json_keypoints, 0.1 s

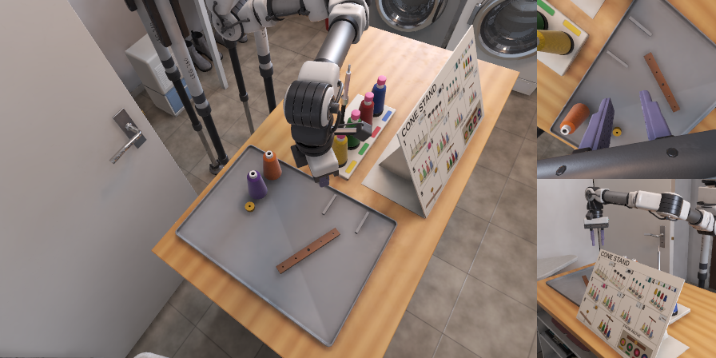R 776 -149 238, 4 12 -99, 92 -39 -1, 33. Base. Camera 1020 -397 820, -45 23 -86, 60 79 -11
{"arm": {"points": [771.3, -162.6, 356.9, 752.1, -138.4, 238.0, 800.8, -159.0, 237.7]}, "base": [0.0, 0.0, 0.000]}

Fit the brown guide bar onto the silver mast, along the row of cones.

{"arm": {"points": [797.4, -196.4, 322.0, 775.7, -175.7, 202.9, 826.5, -190.2, 202.8]}, "base": [-0.1, 0.0, 0.000]}
